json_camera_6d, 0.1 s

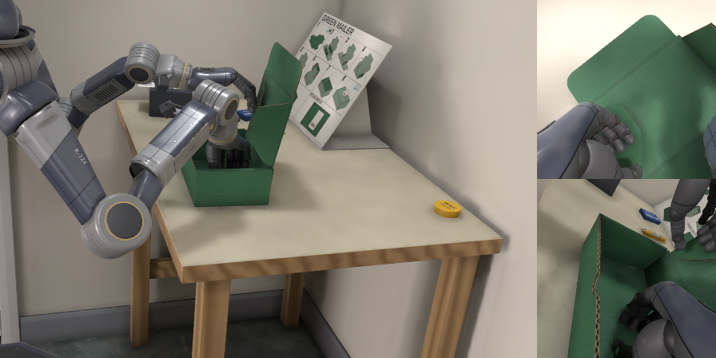R -103 2 1409, -9 91 41, 22 -39 89, 21, tips 16 31 123, 21 68 125, 4 67 125, -13 67 122, -28 69 109. L -56 -146 1471, 55 74 39, -83 54 16, 24, tips 15 -27 125, 22 -67 126, 4 -65 125, -12 -67 122, -28 -69 109. Base. Camera 1389, 9 -91 -40
{"right": {"position": [-0.103, 0.002, 1.409], "rotation": [-0.970, -0.173, 0.169, 0.225, -0.387, 0.894], "gripper": 0.021, "thumb": [0.016, 0.031, 0.123], "index": [0.021, 0.068, 0.125], "middle": [0.004, 0.067, 0.125], "ring": [-0.013, 0.067, 0.122], "little": [-0.028, 0.069, 0.109]}, "left": {"position": [-0.056, -0.146, 1.471], "rotation": [0.090, 0.406, -0.909, -0.830, 0.536, 0.157], "gripper": 0.024, "thumb": [0.015, -0.027, 0.125], "index": [0.022, -0.067, 0.126], "middle": [0.004, -0.065, 0.125], "ring": [-0.012, -0.067, 0.122], "little": [-0.028, -0.069, 0.109]}, "base": [0.000, 0.000, 0.000]}

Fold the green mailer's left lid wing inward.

{"right": {"position": [-0.106, 0.018, 1.410], "rotation": [-0.971, -0.175, 0.166, 0.219, -0.353, 0.910], "gripper": 0.025, "thumb": [0.014, 0.023, 0.125], "index": [0.022, 0.061, 0.125], "middle": [0.004, 0.066, 0.125], "ring": [-0.013, 0.066, 0.121], "little": [-0.028, 0.069, 0.109]}, "left": {"position": [-0.055, -0.144, 1.472], "rotation": [0.089, 0.407, -0.909, -0.831, 0.534, 0.158], "gripper": 0.025, "thumb": [0.015, -0.027, 0.124], "index": [0.022, -0.068, 0.126], "middle": [0.004, -0.066, 0.125], "ring": [-0.012, -0.067, 0.122], "little": [-0.028, -0.069, 0.109]}, "base": [0.000, 0.000, 0.000]}
